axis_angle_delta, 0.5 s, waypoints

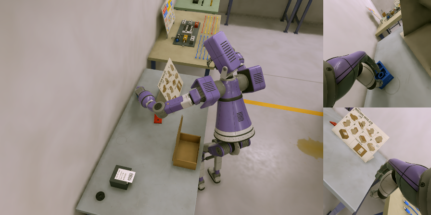R 600 -265 940, 12 13 -98, 41 89 17, 43, tips 15 18 124, 21 76 125, 4 76 125, -13 76 122. L 573 459 842, 23 -1 -97, -92 33 -22, 22, tips 14 -28 124, 22 -65 126, 4 -64 126, -12 -65 122. Base. Camera -872 931 2202, 64 -30 -71, -40 -92 2

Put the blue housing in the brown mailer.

right position: 0.0 0.0 0.0; gripper: 4.2; thumb: 0.0 0.0 0.0; index: 0.0 0.0 0.0; middle: 0.0 0.1 0.0; ring: 0.0 0.0 0.0
left position: 0.0 0.1 -3.0; rotation: 0.96 0.28 0.02 0.1; gripper: 2.0; thumb: 0.0 0.0 0.0; index: -0.1 0.1 -0.1; middle: -0.1 -0.1 0.1; ring: 0.0 0.0 0.0
base: 0.0 0.0 0.0
